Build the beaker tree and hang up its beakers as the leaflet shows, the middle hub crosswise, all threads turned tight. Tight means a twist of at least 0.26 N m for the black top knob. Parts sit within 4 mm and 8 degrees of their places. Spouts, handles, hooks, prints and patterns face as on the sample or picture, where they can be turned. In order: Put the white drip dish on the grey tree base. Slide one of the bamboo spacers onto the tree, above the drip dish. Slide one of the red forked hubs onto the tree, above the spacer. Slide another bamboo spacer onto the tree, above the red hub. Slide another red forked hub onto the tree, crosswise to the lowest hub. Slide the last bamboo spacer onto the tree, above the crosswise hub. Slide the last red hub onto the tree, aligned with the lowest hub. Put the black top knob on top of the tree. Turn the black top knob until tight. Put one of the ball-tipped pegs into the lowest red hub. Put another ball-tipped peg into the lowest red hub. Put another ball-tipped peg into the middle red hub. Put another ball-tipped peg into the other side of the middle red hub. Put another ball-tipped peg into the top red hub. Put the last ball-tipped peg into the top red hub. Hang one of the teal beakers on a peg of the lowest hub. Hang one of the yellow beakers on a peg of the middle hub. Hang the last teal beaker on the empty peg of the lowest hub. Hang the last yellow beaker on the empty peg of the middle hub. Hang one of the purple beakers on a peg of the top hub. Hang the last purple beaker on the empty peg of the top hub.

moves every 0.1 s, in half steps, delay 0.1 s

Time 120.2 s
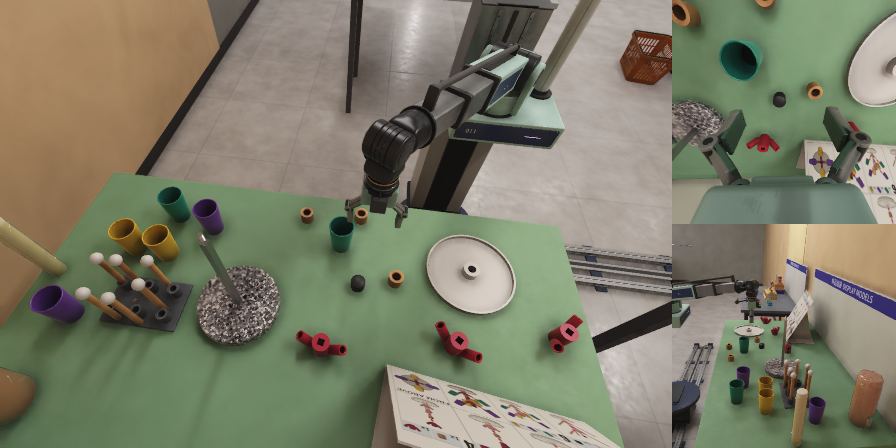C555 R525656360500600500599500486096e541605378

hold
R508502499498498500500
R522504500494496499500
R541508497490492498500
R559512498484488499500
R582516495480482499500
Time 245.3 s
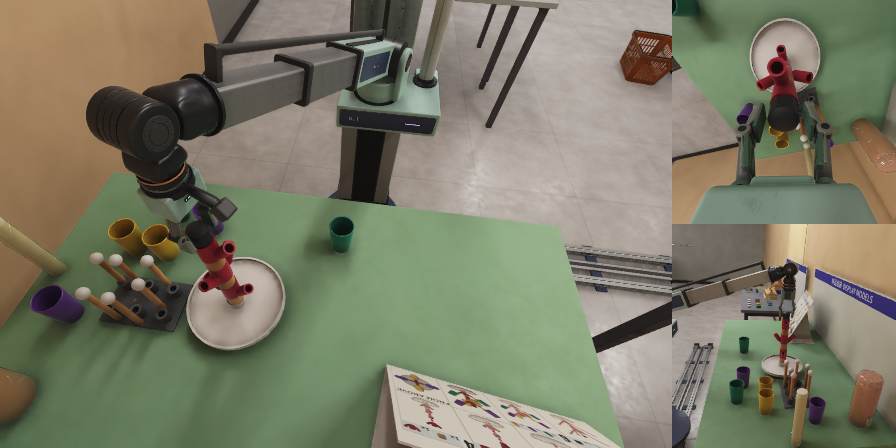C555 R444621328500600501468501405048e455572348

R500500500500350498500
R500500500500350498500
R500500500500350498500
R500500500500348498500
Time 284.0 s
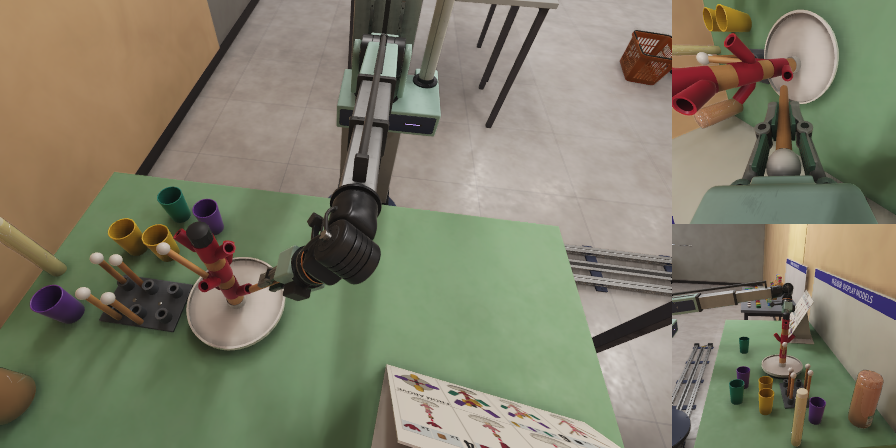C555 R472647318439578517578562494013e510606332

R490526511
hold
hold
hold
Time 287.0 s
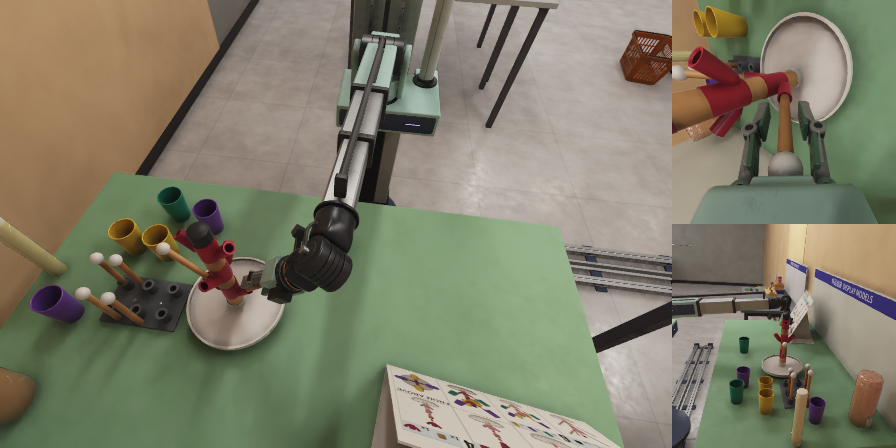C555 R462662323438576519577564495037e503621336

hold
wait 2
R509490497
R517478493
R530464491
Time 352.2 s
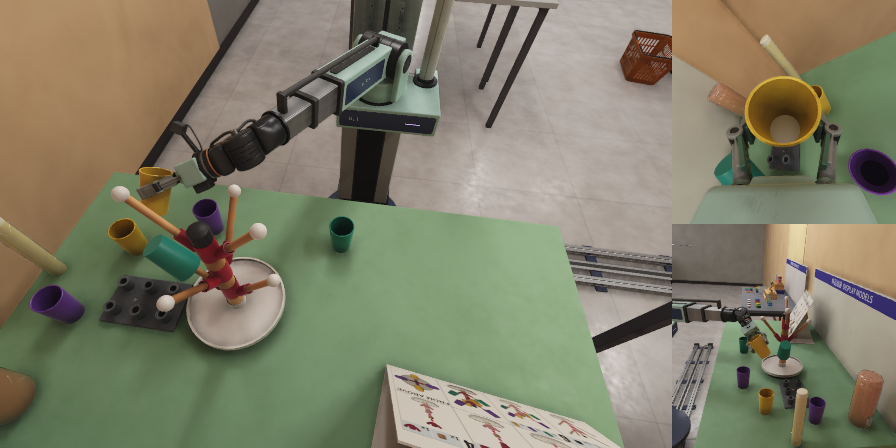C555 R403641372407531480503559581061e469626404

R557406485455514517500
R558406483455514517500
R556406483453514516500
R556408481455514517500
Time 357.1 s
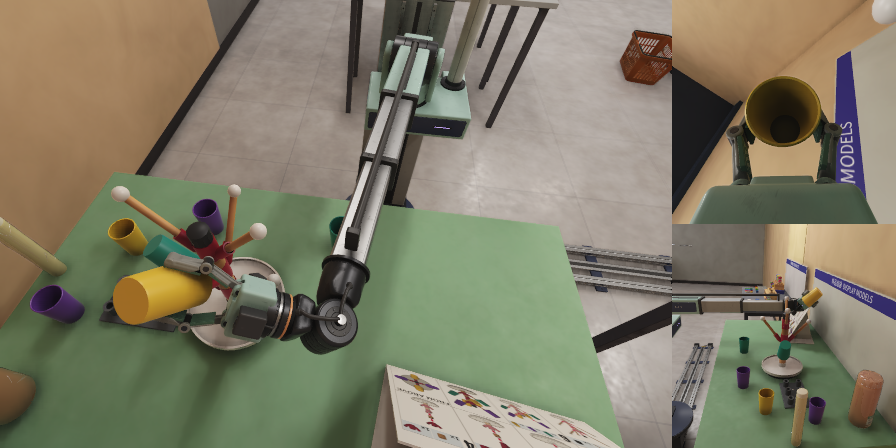C555 R446601292411455508461566435061e507626312

R407562472482484521500
R428564492487488516500
R460556508492492511500
R482542513
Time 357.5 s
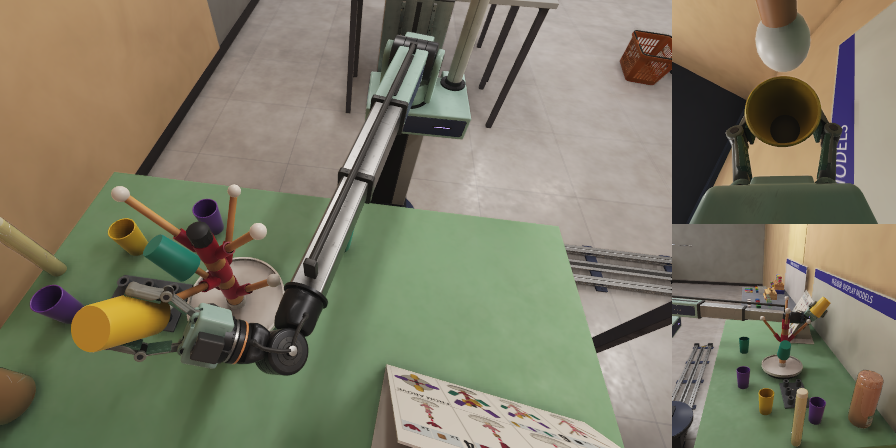C555 R432610288416446506459554426061e489640307

R496526512
hold
hold
hold
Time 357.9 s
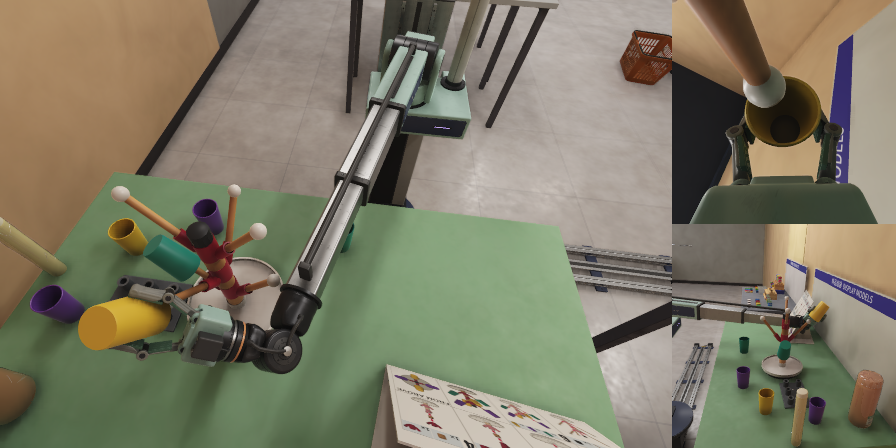C555 R430615289417444506459552425061e487646309

hold
R503512507500500498500
R504524513
R508542526
R511556534500502498500
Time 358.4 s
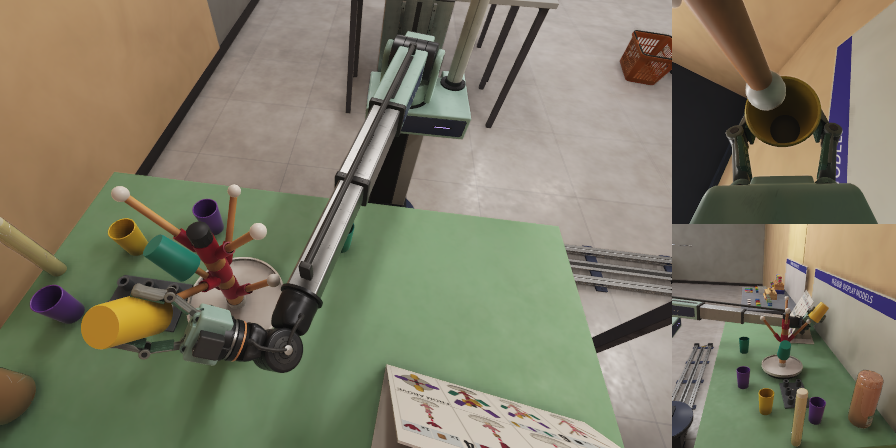C555 R431616290417445506460553425061e487647310

R513568541
R513570543
R511566540
R510556536
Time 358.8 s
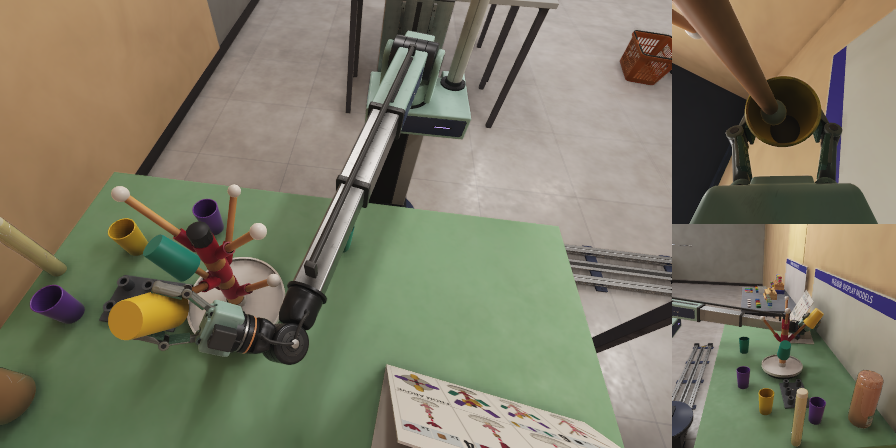C555 R432624295416445506460553426061e489655315

R508544528
R507534521
R506526515
R504520513
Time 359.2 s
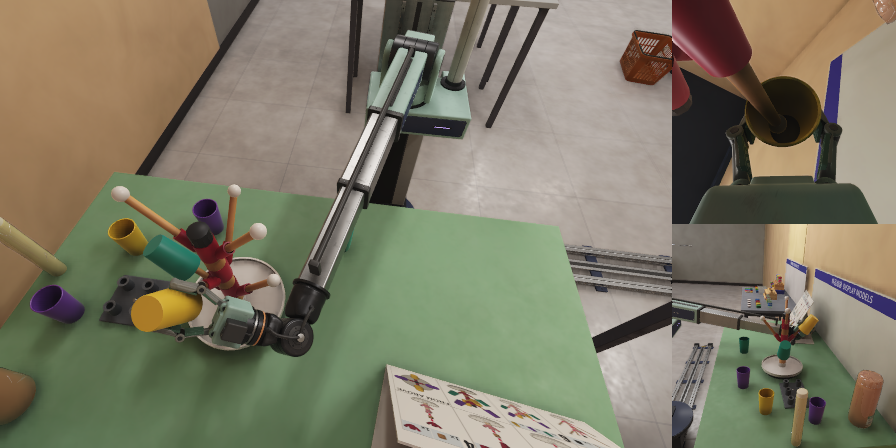C555 R434634301416445506460553426061e491662320

hold
hold
hold
hold
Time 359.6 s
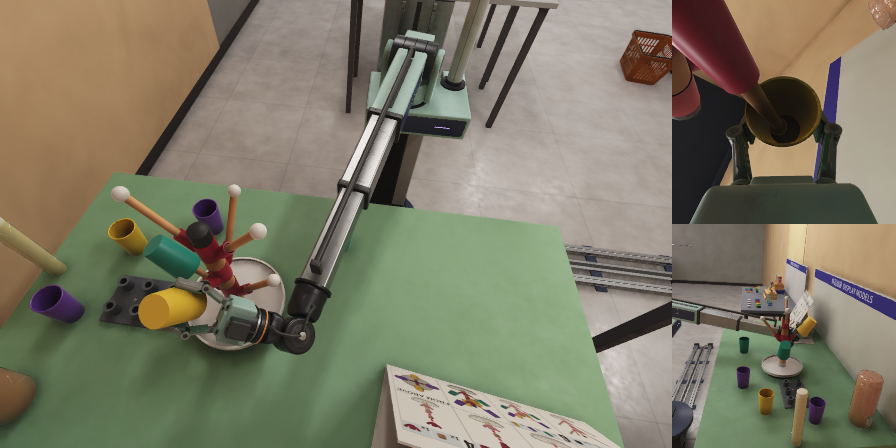C555 R434636302416445506460553426061e491664322

R500500500502500500517
hold
hold
hold
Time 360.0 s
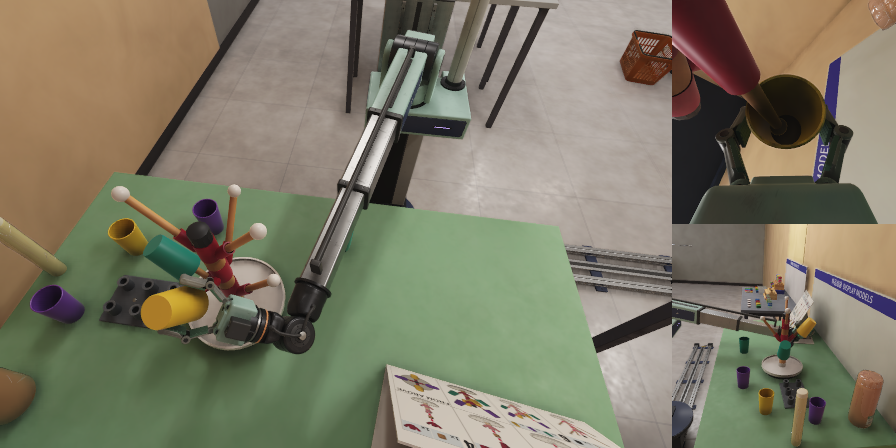C555 R434636302416445506460554426076e491665322

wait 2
R512508500
R525516498
R539526496
R552532494
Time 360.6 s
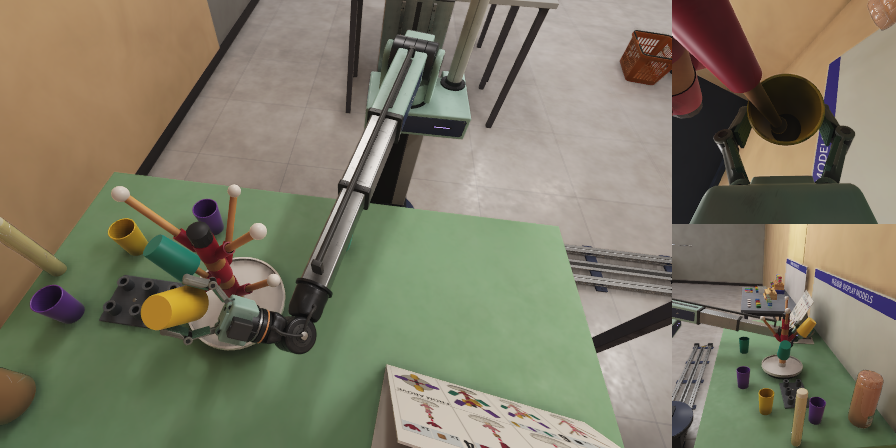C555 R436637302417445506460554426078e492665322

R572536492499500496500
R595534492497500491500
R612518494493500483500
R625502505490500474500
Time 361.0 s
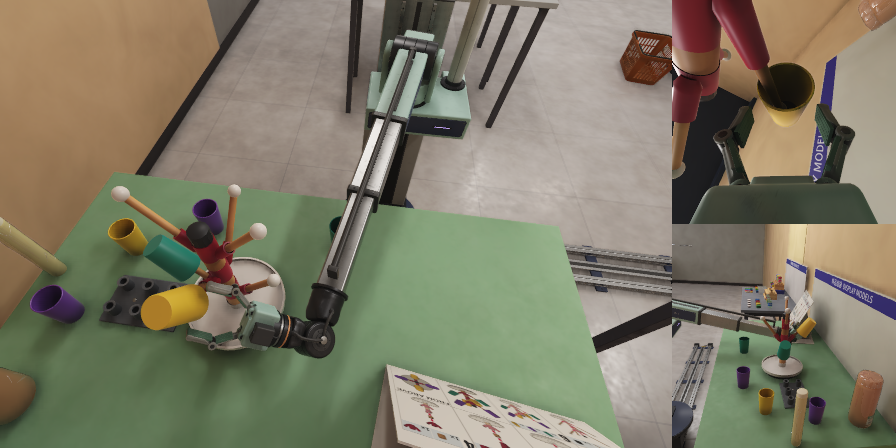C555 R446643301416447506461554426078e502669321

R628494525485498467500
R626498549482498463500
R616508572478496460500
R607518585476494460504
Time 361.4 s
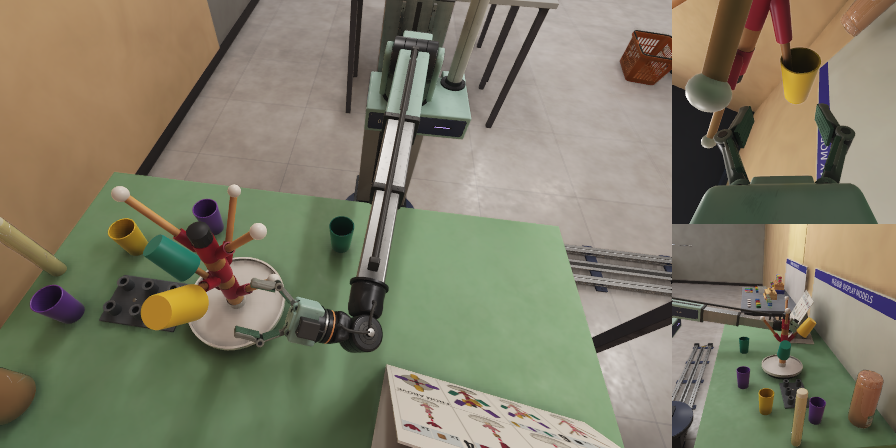C555 R466643305408461508470555422078e524662324

R600526596474492459500
R595532599474492459508
R592534603474492459500
R590536604474492459503
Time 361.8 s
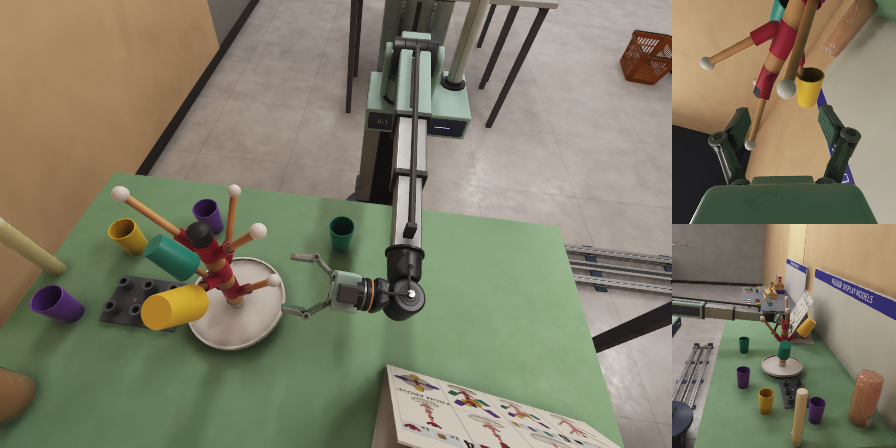C555 R482647319402484508485549414087e542654339

R588538606474494461500
R588538606474494461504
R588538606474492461500
R588538606474492461500
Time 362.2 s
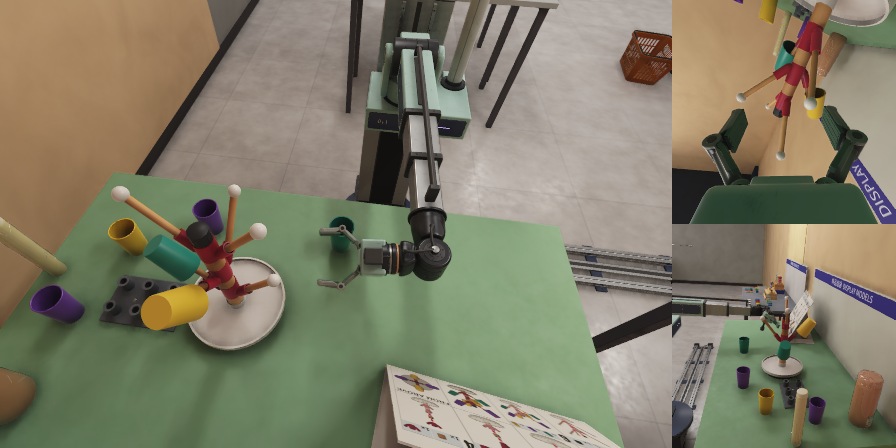C555 R496652336400507504499538408094e555647358

R586540606476492462500
R586542606476492462500
R583546607474492459500
R580550607474492459500
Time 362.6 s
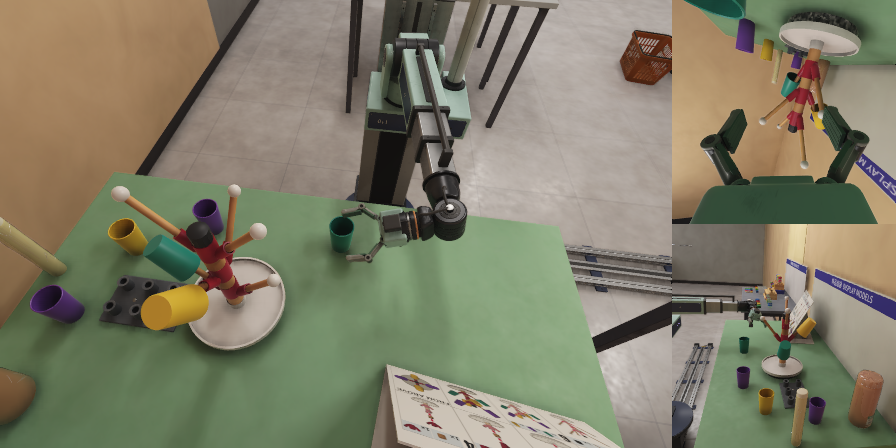C555 R510659353404528497510524404094e565642380

R570558605474492459500
R553568596476492462500
R522574573481494470500
R494572546485496479500
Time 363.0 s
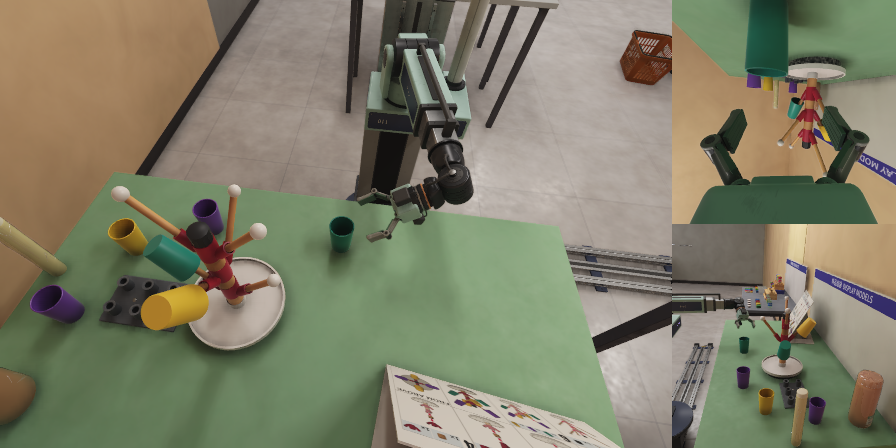C555 R522668370413547487518507402094e570641402

R476560520492498487500
R473542506
R482524501
hold
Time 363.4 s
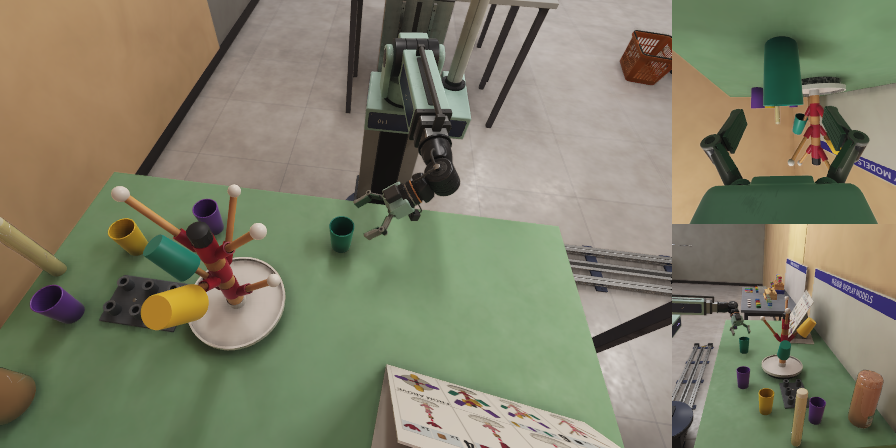C555 R520678376418554483520499402094e566646410

hold
hold
hold
R488510498
R476520496502500502500
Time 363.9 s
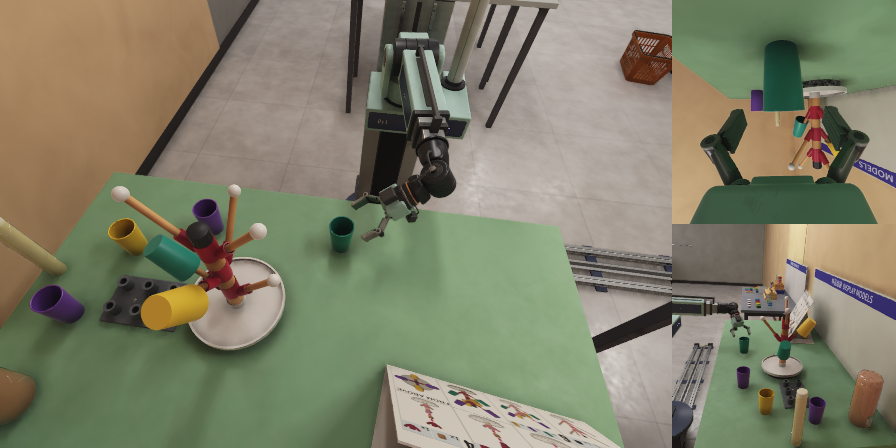C555 R519679375418555483520499402094e565646410

R459536493
R449546491
R449548491
R455544492
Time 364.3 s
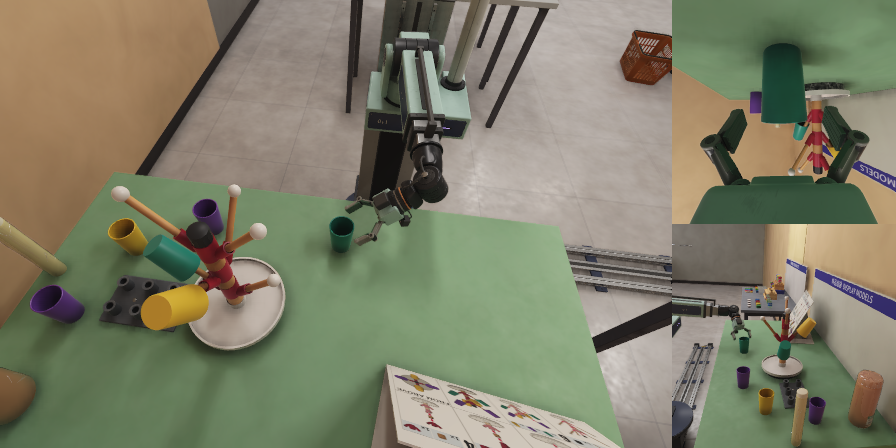C555 R513684374418554483520500402094e561650409

R464534494
R474526496
R484516497
hold
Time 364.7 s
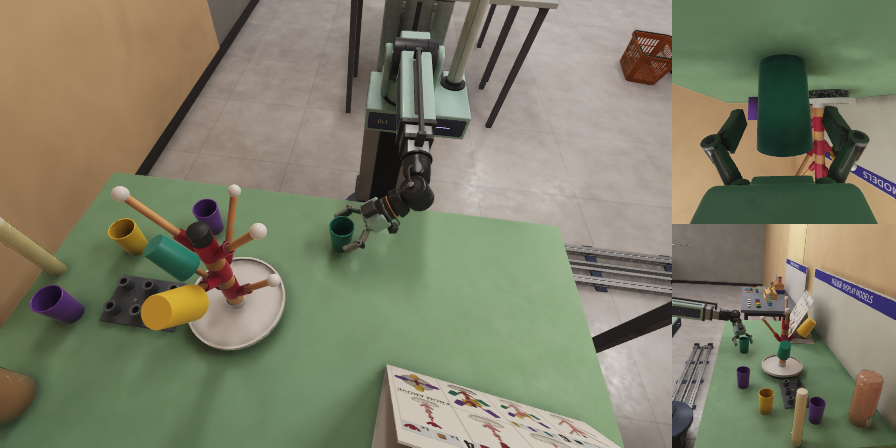C555 R507690373418554483520500402094e556655408

hold
R498500500500500500465
hold
hold
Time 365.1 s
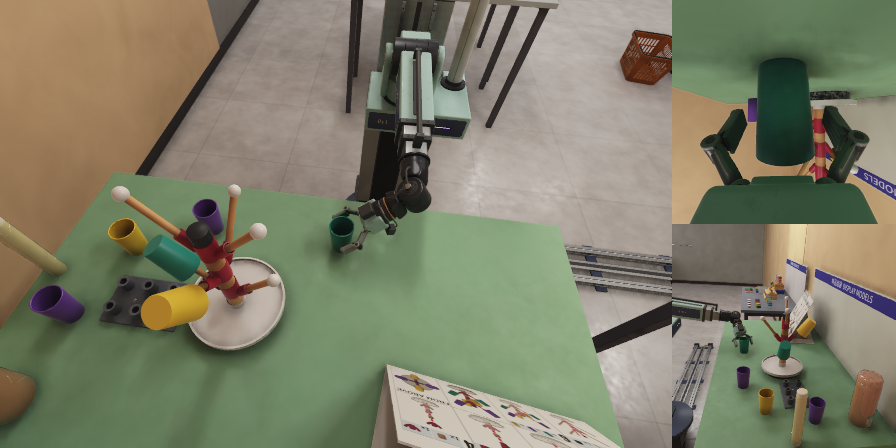C555 R506691373418554483520500402094e555656407

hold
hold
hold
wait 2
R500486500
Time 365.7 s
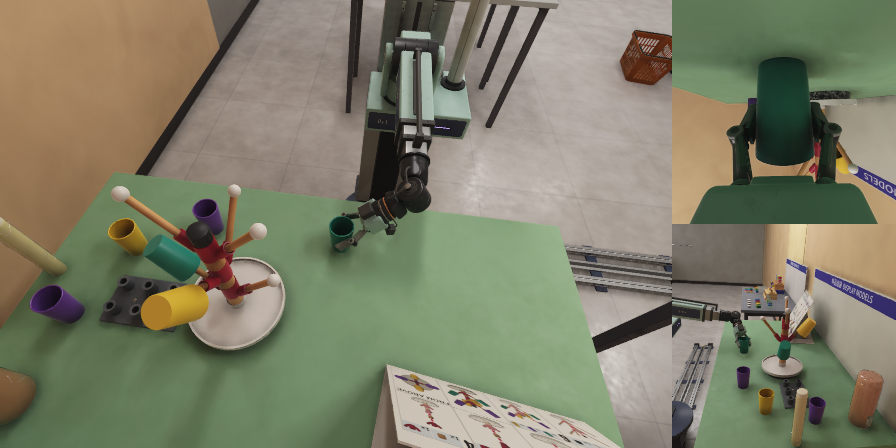C555 R506691373418554483520500402061e555656407

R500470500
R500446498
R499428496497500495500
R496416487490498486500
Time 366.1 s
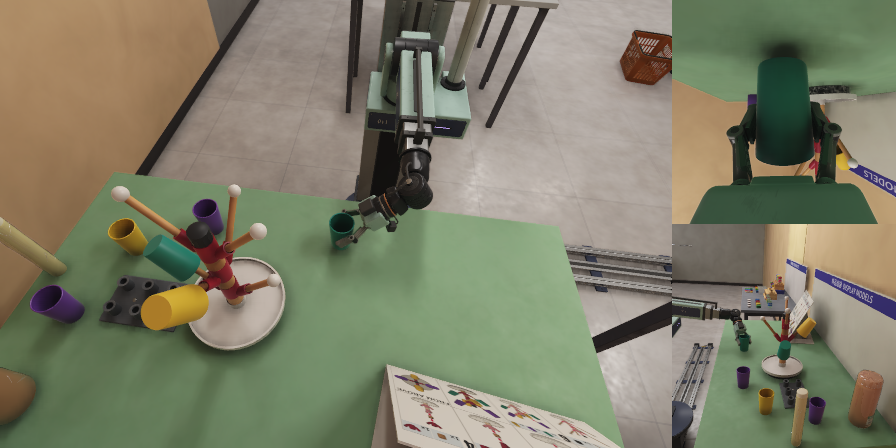C555 R506685373418554483520500402061e555653407

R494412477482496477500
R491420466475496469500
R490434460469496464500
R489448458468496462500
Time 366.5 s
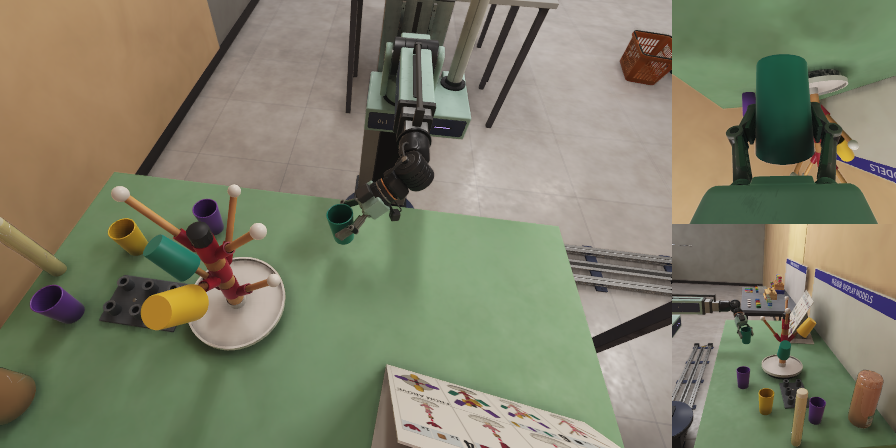C555 R505672369426563476521488403061e552639408

R489456458468494462500
R489460460468494462500
R489464460468494462500
R491466458468494460500
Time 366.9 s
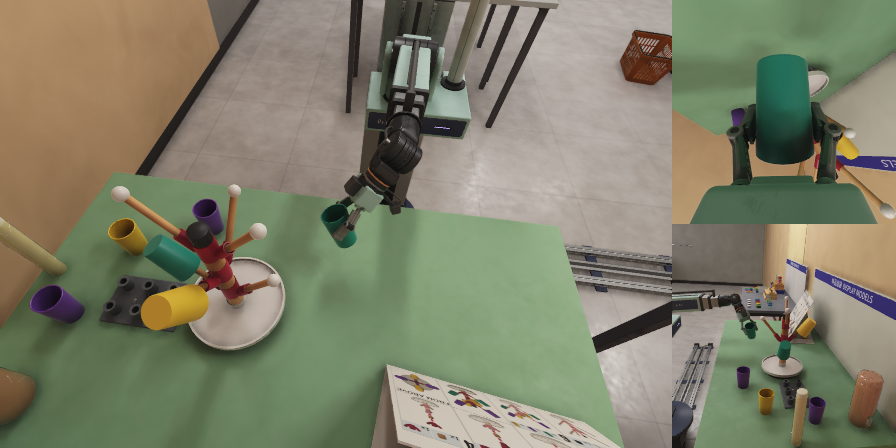C555 R503665362441572463519467407061e543628408

R491468458468494460500
R489468458468494460500
R489468458468494460500
R489468458468494460500
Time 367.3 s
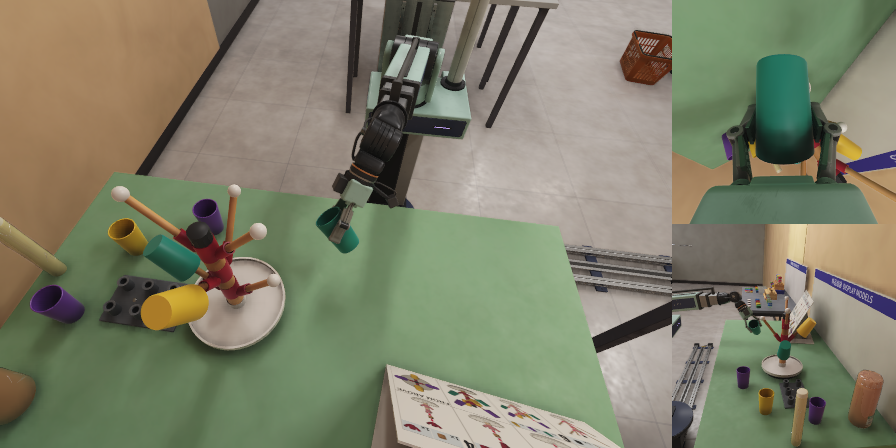C555 R502660356459576449512448415061e534622408

R489468458468494462500
R489468460468494462500
R489468458468494460500
R489468460468496460500
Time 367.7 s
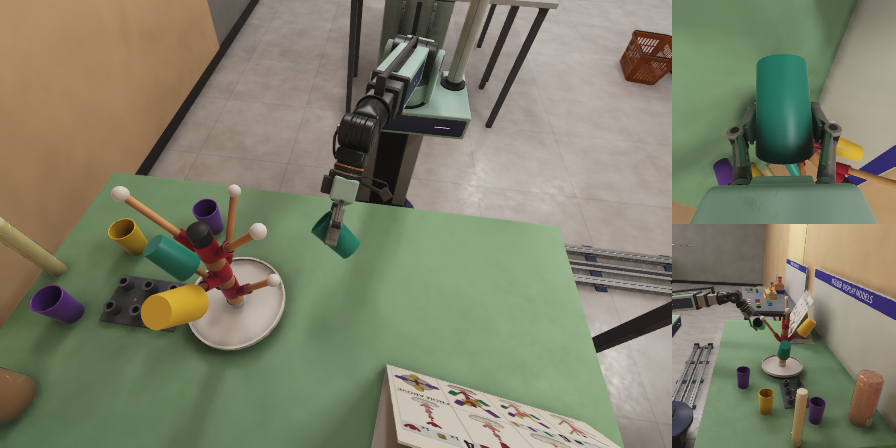C555 R500655349477572435501433426061e524619409

R489468458468496460500
R490470460468494460500
R490470460468494460500
R489470460468494460500
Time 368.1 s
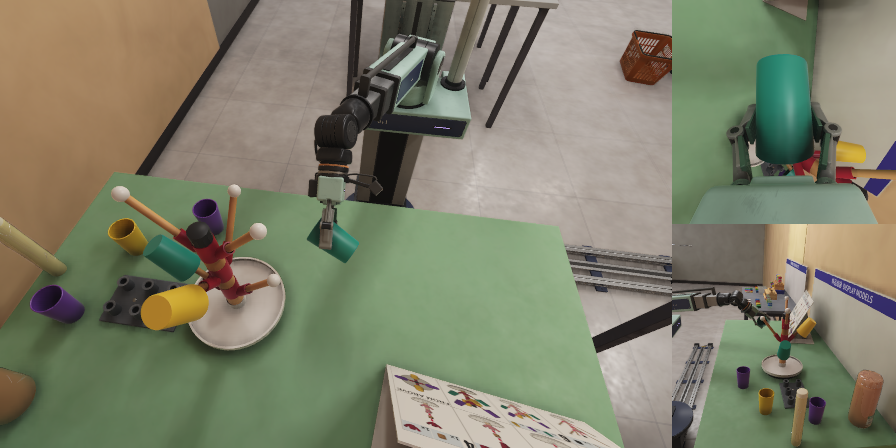C555 R499651343493565424489424436061e514619408

R489468460468494460500
R489468460468496460500
R489466460468494460500
R489468460468494460500
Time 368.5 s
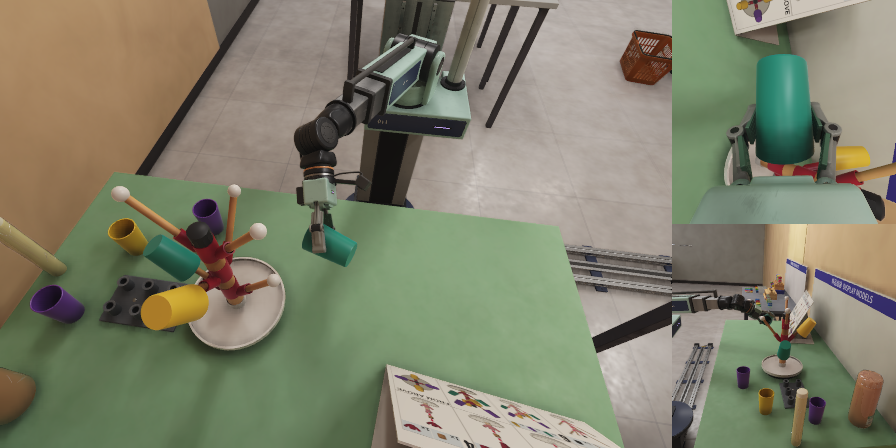C555 R497645336510549413471418451061e505621407

R487468459468494460500
R487468459468496460500
R487468459468496460500
R486470461468496460500
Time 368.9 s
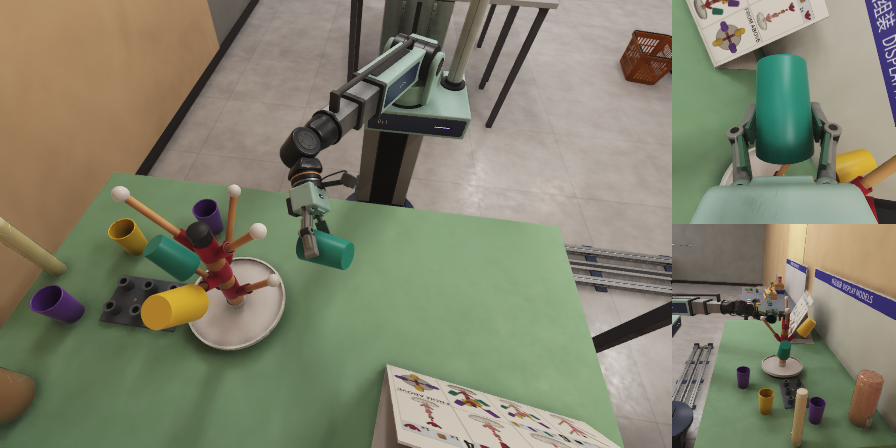C555 R495640329521530407454419464061e498625403

R486470461466494460500
R486470461466494460500
R484472461468494460500
R482474463468496460500
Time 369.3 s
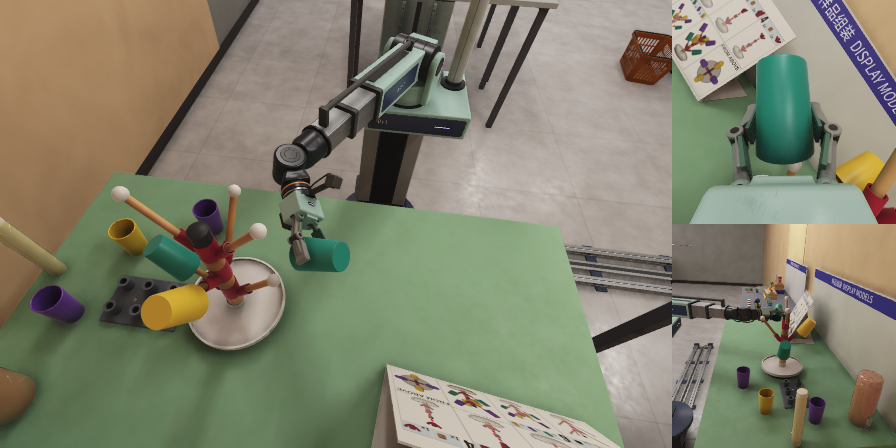C555 R493635323528507404437426476061e492632399

R482476464468496460500
R478482464468496460500
R475490467470494463500
R468506474473496467500
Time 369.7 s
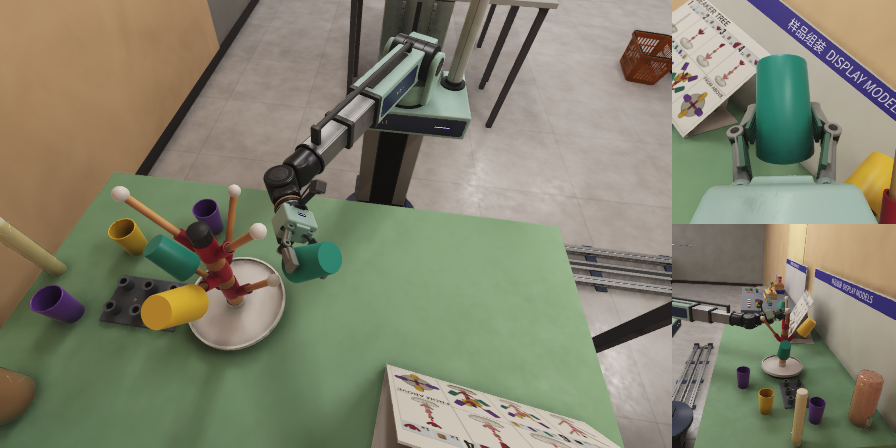C555 R490632317530485406423438486061e488639392

R463524482478496474500
R465532492485498481500
R472532497
R484522501
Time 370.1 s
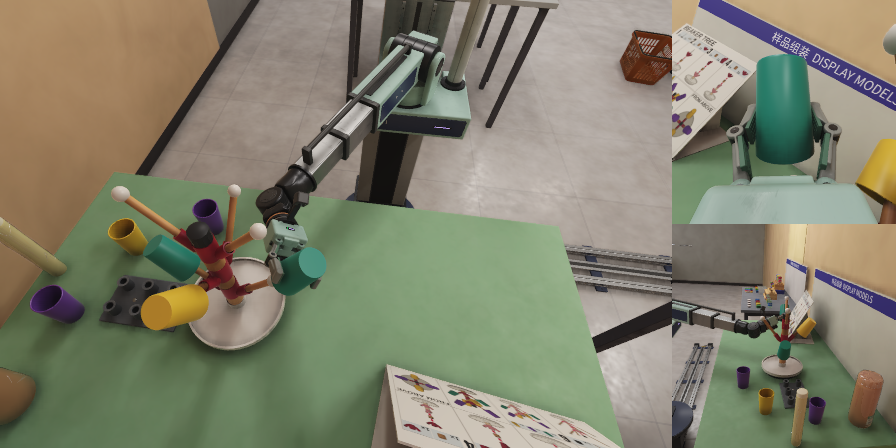C555 R485635314528470409415449490061e483650387

hold
hold
hold
hold
R493512503
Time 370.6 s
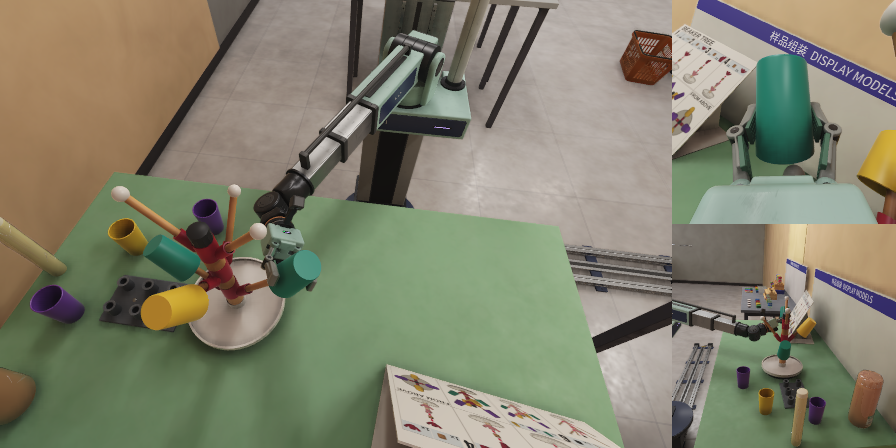C555 R483637314528469409414450491061e482653386

R485524506502502500500
R472544508
R464558510504502503500
R458568511
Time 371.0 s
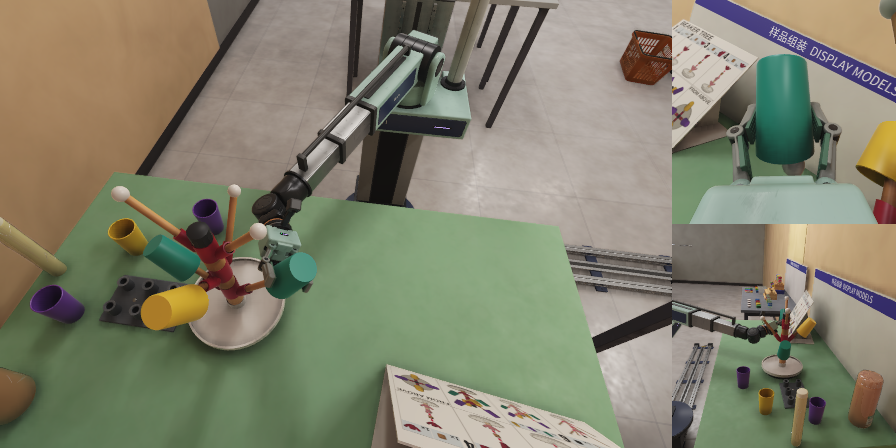C555 R481642315527470409414450491061e480655387

R455570513
R457566513
R463558512
R472546510
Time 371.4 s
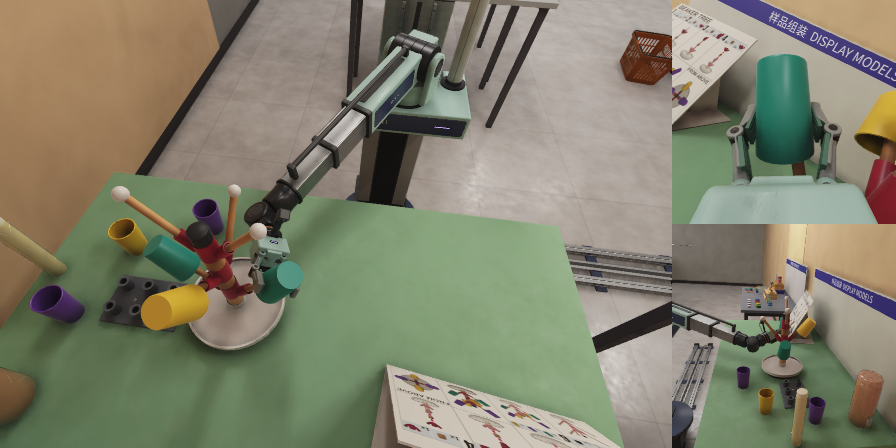C555 R474652317527471408415449491061e474664388

R479536507
R483526505
R487520504
hold
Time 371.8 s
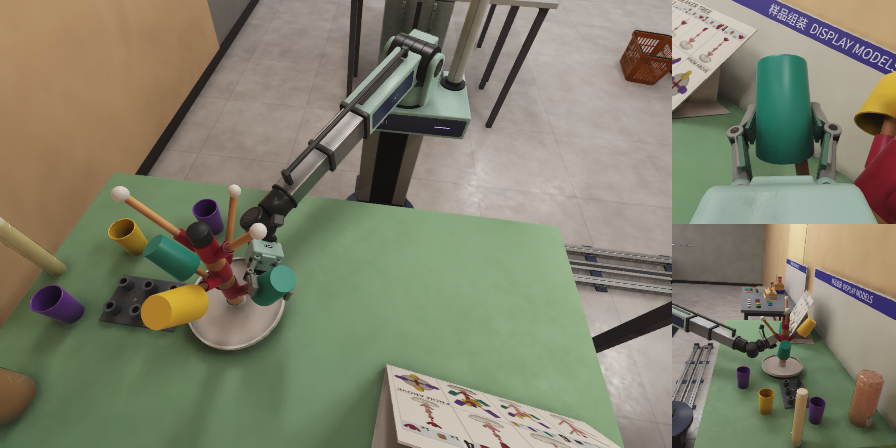C555 R470658318528471408415449491061e470670389

R496508501
hold
hold
hold
